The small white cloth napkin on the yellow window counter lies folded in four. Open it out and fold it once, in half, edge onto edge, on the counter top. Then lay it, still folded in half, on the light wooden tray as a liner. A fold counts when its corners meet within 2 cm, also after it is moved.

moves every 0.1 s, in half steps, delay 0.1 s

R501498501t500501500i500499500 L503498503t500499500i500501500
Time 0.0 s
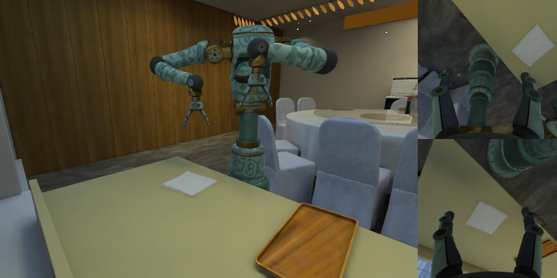C514 R488541479500600500600500497083t500451596i500549597e443478519 L541517432500600500400500503083t500550596i500451597e601482449

R501478484500508500500t500509500i500488500 L498486487497508506500t500490500i500512500
R503444456500522500500t500512500 L492466465493522513500t500488500
R504424438500530500500t500511499i500490499 L490454449492530517500t500489500i500511500
R502418433500532500500t500508499i500490499 L488452445491532519500t500492499i500510499
R502418433500532500500t500507500i500496500 L488450445491532519500t500494500i500511500
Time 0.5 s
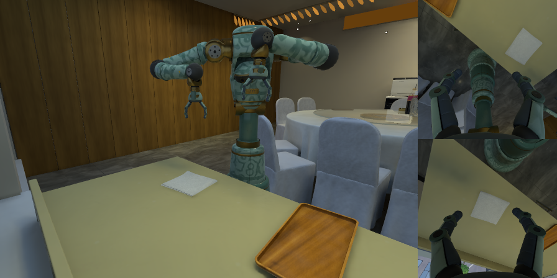C514 R488529469500600500598500481063t500463596i500536597e444482516 L538510423490599497402491519063t500537597i500463597e601479448

R505418433499532501500t500505500i500495500e516522427 L488450448491532519500t500495500i500511500
R505418433499532501500t500507501i500481498e514498417 L488450448489532520500t500495500i500511500
R503418432500532500500t500499500i500498500e514484417 L488452445489532520500t500494500i500505500
R502416433500532500500t500499500e517476420 L488452445491532519500t500493500i500505500
R502416433497532500500t500499500e520466423 L488450448489532517500t500492500
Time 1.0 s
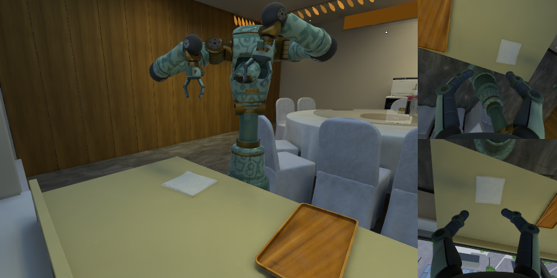C514 R488508450500600501588500452044t500469597i500524597e448485497 L534497408471596494415477548040t500528596i500477597e598472446

R503438450497524500500t500501500e515468443 L493464463492524514500t500497499i500510498
R504470479 L497484486t500483495i500529488
R501490499 Lt500493499i500510498
Lt500500501i500492502
hold
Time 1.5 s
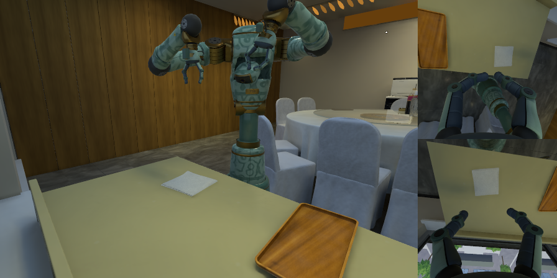C514 R488497442500600500580500441050t500469597i500530597e451480486 L532491401463593495425473560013t500516595i500492594e593467446

hold
L506498503
R506498503 L507498504t500501500
L506498505
hold
